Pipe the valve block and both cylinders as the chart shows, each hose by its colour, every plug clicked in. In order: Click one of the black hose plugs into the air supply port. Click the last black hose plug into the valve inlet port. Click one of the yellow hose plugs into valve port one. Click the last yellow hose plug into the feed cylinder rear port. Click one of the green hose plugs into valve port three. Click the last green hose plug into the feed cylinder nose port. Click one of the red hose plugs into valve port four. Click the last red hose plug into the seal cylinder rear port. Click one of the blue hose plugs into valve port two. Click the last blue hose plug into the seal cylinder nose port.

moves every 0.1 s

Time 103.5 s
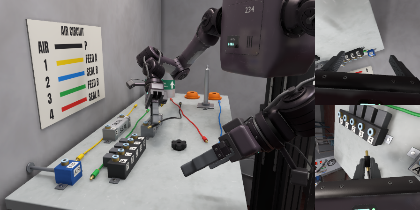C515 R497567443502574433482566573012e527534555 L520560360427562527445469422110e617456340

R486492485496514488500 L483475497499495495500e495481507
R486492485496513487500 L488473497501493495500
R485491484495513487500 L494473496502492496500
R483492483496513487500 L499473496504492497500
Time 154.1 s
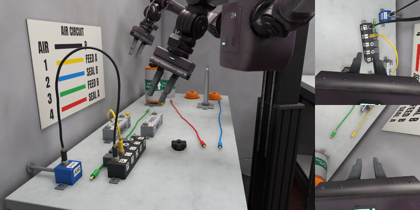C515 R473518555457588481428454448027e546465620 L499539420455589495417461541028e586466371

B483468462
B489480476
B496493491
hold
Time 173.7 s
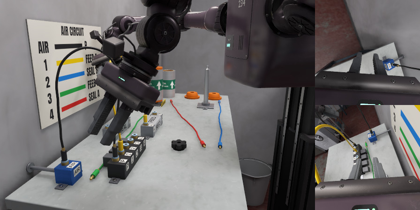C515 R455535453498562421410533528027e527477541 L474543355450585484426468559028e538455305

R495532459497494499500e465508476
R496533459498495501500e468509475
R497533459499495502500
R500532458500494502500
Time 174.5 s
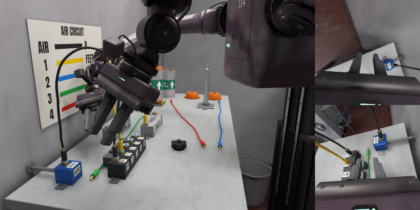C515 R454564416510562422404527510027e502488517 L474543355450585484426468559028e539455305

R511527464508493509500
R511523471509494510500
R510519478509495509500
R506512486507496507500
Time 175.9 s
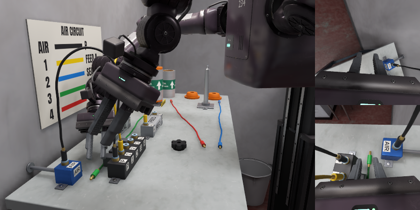C515 R459577401506576436400509501027e495488501 L474543355450585484426468559028e539455305

hold
R501502498500500500497
R500506496500500500495
R500511495
R500513495
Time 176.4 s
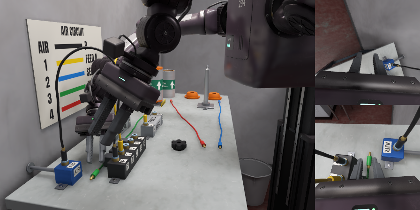C515 R459580399506576436400509501022e494490499 L474543355450585484426468559028e539455305

R501513494
R501512495
R501510497
R501506499
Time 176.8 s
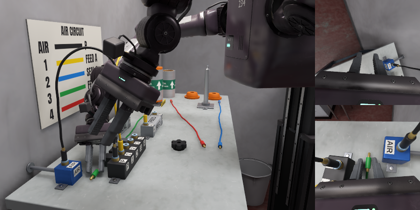C515 R459585397506576436400509501022e494493496 L474543354450585484426468559028e539455305

R502503500
hold
hold
R501500501500500500478
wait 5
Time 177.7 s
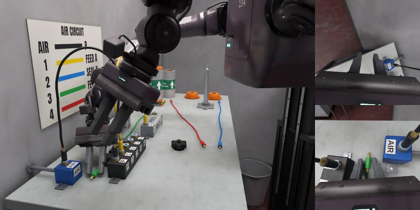C515 R459586397506576435400509501022e494494495 L474543354450585484426468559028e539455305

hold
hold
hold
hold
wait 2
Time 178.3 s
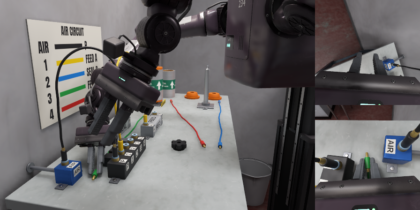C515 R459586397506576435400509502012e494494495 L474543355450585484426468559028e539455305

R501495501500501498500
R501491502499502496500
R501487503498504493500
R502487504497507490500
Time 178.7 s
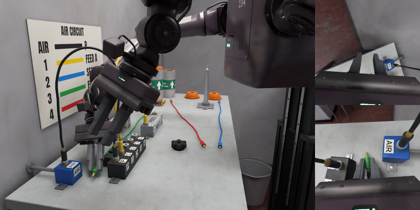C515 R459583397508575434401515505012e494493497 L474543354450585484426468559028e539455305

R502488504497508486500
R502490504497509484500
R502490504498509484500
R503491505499509483500
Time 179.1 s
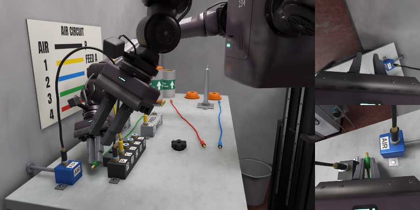C515 R459579399515570430409537517012e495495499 L474543355450585484426468559028e539455305

R505491505499509483500
R506492505499509483500
R504492506500508483500
R504493506501508483500
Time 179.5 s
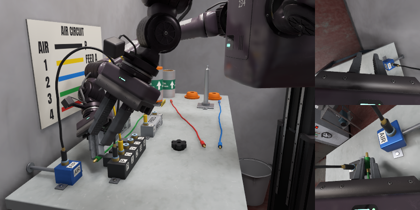C515 R461575401524564427424559528012e496497501 L474543355450585484426468559028e539455305

R505492506502508483500
R506493507502508483500
R506492508502507483500
R507493508503507482500
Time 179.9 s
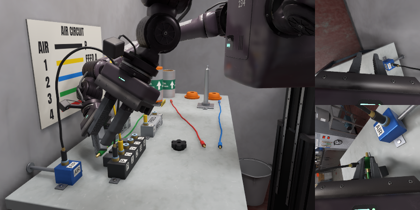C515 R463572404531559426446575538012e497498502 L474543355450585484426468559028e539455305

R507493509504508483500
R507493509505508483500
R507492510505507483500
R508492510505507483500
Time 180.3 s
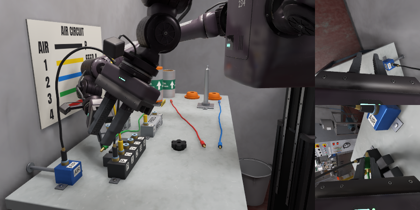C515 R465570408538555426472583548012e497499503 L474543355450585484426468559028e539455305

R508493510506507484500
R509493511506507484500
R509493511507508484500
R509493511508508484500
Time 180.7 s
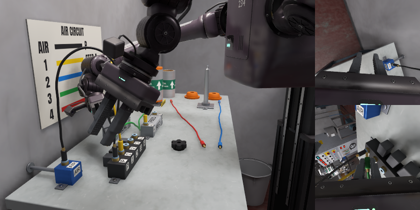C515 R468567412542553426499582558012e499500506 L474543355450585484426468559028e539455305

R509494511508507485500
R509494512508508485500
R509494512508508485500
R509494512509508485500
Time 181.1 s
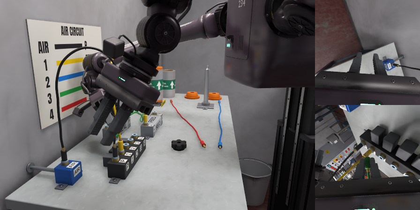C515 R472564417545552427525571566012e500500510 L474543355450585484426468559028e539455305

R509495511510509486500
R509495510510509487500
R509496511510509487500
R508496511510510487500
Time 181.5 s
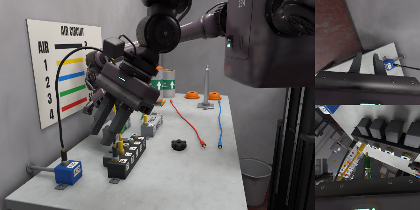C515 R475562422546553429548553570012e503501514 L474543355450585484426468559028e539455305

R507497510510510488500e505497508
R507498509511510488500
R507499508511511489500
R506500507511511489500
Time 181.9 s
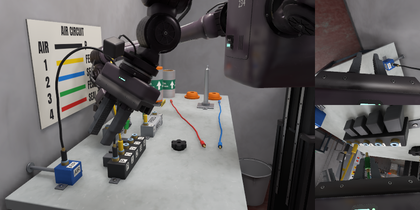C515 R477562426544557431567531568012e506500518 L474543355450585484426468559028e539455305

R506501507511511490500
R505502506511511490500
R504503505511511491500
R504504504510510493500
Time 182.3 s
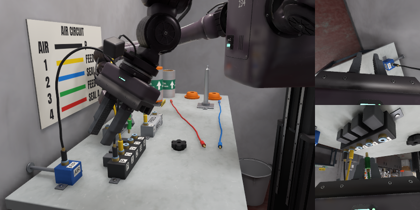C515 R479563428542562433581509559012e508501521 L474543355450585484426468559028e539455305

R503505503507508495500
R502504502505506497500
hold
hold
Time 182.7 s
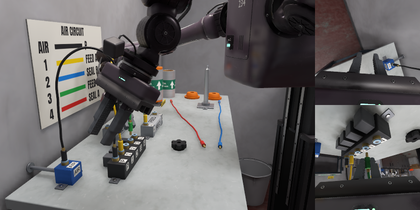C515 R480565429539565435586500551012e509502522 L474543355450585484426468559028e539455305

R502500500500500500500
hold
hold
R501502498
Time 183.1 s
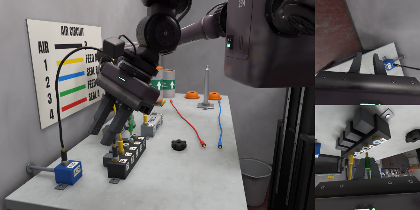C515 R480565429539565435586500551012e509502522 L474543355450585484426468559028e539455305

R501506497
R501508498
R501508500
R501509501
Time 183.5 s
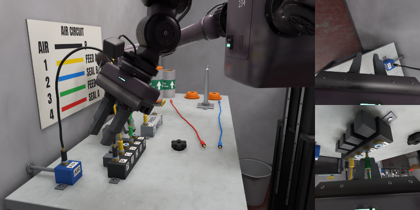C515 R480568428539565435586500551012e509504521 L474543355450585484426468559028e539455305

R501510501
R502508500
hold
hold
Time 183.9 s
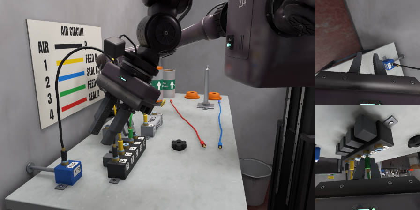C515 R480570428539564434586501551012e509504521 L474543355450585484426468559028e538455305

hold
R502509500
R502514500
R502517500
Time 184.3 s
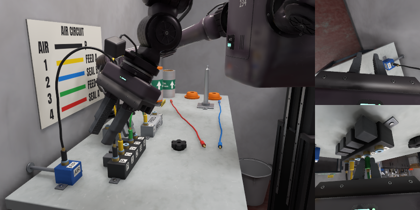C515 R479571429539563433586501552012e509505520 L475543355450585484426468559028e538455305

R502519500
R502517500
hold
R502510500
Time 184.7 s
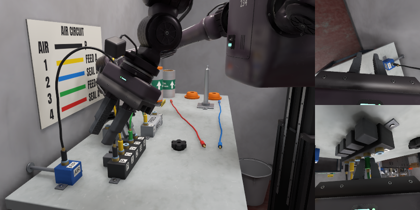C515 R479572428540562433586501552012e508505519 L475543355450585484426468559028e538455305

R502505500
R502501500
R502498500
R502497500
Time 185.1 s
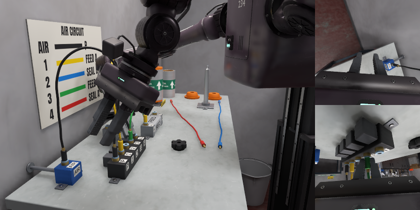C515 R479572428539564434586500551012e509505520 L474543355450585484426468559028e539455305

hold
hold
hold
R502499500
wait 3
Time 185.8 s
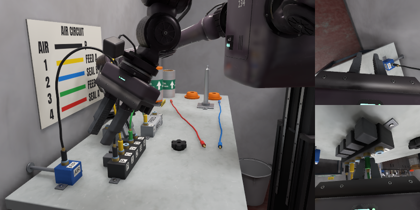C515 R479572428539565435586500551012e509505520 L474543355450585484426468559028e539455305

R501499500
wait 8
R501499500500500500515
hold
hold
hold
hold
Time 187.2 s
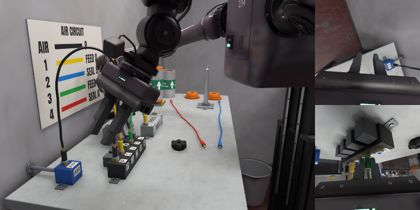C515 R479572428539565435586500551021e509505520 L474543355450585484426468559028e539455305

hold
R501498503
R499493509
R495488518501500503500
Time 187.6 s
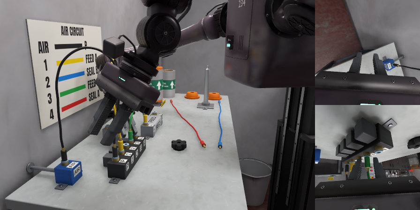C515 R479570430539565435586500551027e509504521 L474543355450585484426468559028e539455305

R492485527503501507500
R490485534505502511500
R491486537507502514500
R492487539508503515500
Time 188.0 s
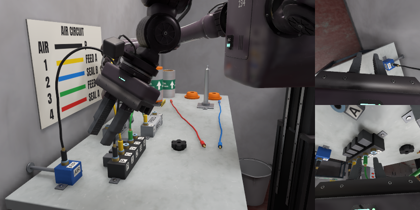C515 R474564444527574439586510550027e515498530 L474543355450585484426468559028e539455305

R493488542508504516500
R494489546509505516500
R495490549510506515500
R496492552511507513500
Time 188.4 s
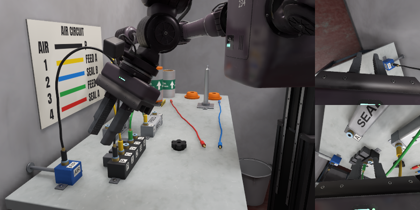C515 R471559464503586449586524545027e530491542 L474543355450585484426468559028e539455305

R497494555512508512500
R499496556512508511500
R501498557512508510500
R504500557513509508500
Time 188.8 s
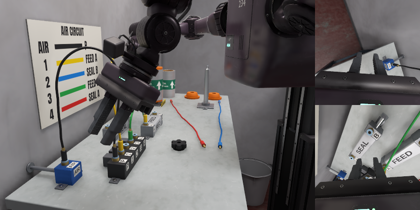C515 R470558488482592465586531540027e546486549 L474543355450585484426468559028e539455305

R506503558513509507500
R507505557514509506500
R509508556515509504500
R511510555516509503500
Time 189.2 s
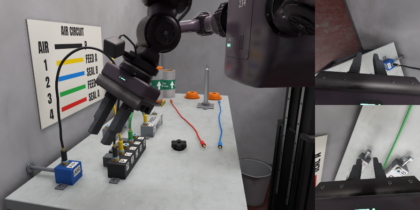C515 R473560514471595488589531534027e559481552 L474543355450585484426468559028e538455305

R511511553517509502500
R512512548517509500500
R513513544517509499500
R513514540518508499500
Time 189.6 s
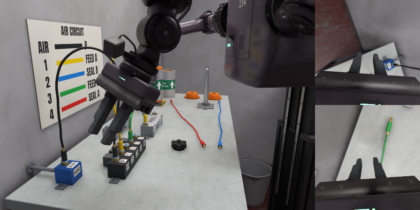C515 R478566536470594516593524529027e564480552 L474543355450585484426468559028e538455305

R512514535518507498500
R511513529518507496500
R510512525518506496500
R509512520517505495500
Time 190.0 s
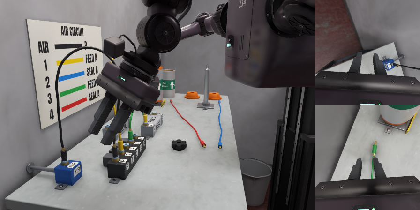C515 R482572550478587544596512524027e558482552 L474543355450585484426468559028e538455305

R508511516516505495500
R506509511514504495500
R504507507511502496500e477512496
R502504504506501498500e484505495
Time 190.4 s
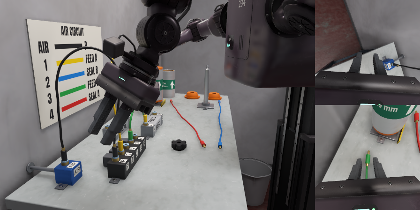C515 R484577556486577562598501521027e548489550 L474543355450585484426468559028e538455305

hold
R502499500501500500500
hold
hold
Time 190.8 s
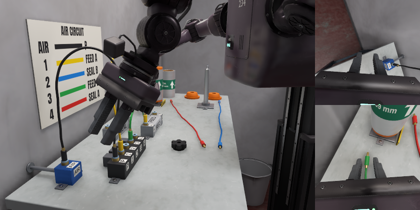C515 R484577556487576564598500520027e547489549 L474543355450585484426468559028e538455305

hold
hold
R501499498
R501499497
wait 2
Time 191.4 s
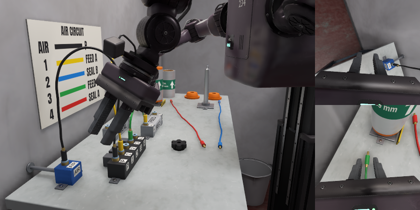C515 R484577556487576564598500520027e547489549 L474543355450585484426468559028e538455305

hold
R500503501
R500507503500500500504
R499510504
